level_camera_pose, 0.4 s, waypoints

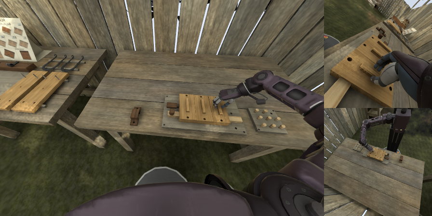R 307 465 341, -5 100 -2, -99 -5 13, 22, tips 12 23 104, 20 58 106, 5 57 105, -9 35 48, -18 35 44. Base. Camera 536, 0 82 58, 100 0 0
R577616335495600498401495513022t500500500i500500500m500500500r500500500l500500500 B500500500

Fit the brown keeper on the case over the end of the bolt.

R559609334496600499407497536076t500472501i500526500m500527500r500499505l500499504
